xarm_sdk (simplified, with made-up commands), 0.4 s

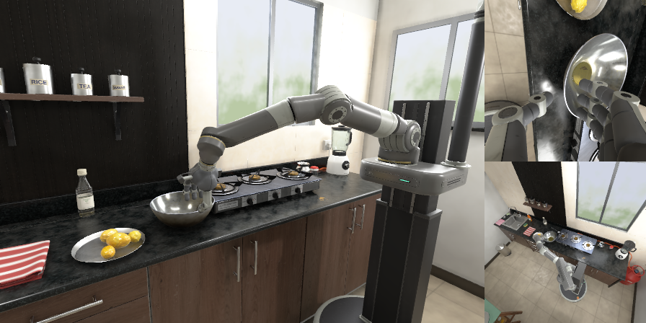R 756 -361 986, 1 -47 -88, 2 -88 47, 45, tips 0 -35 176, 30 33 178, 0 33 178, -30 34 178. Base. Camera 1124 520 1346, -53 -82 -21, -84 54 1
arm.set_servo_cartesian([756.0, -361.4, 986.0, 152.0, 0.2, 1.0])
arm.set_gripper_position(250)
arm.move_thumb(0.0, -35.0, 175.8)
arm.move_index(30.3, 33.2, 178.0)
arm.move_middle(0.0, 33.0, 178.2)
arm.move_ring(-30.3, 33.5, 178.1)
base.move(0.0, 0.0, 0.0)

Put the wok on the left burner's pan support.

arm.set_servo_cartesian([755.7, -385.8, 932.2, 151.7, -0.3, 0.7])
arm.set_gripper_position(248)
arm.move_thumb(0.0, -35.2, 175.8)
arm.move_index(30.3, 33.1, 178.1)
arm.move_middle(0.0, 32.9, 178.3)
base.move(0.1, 0.0, 0.0)
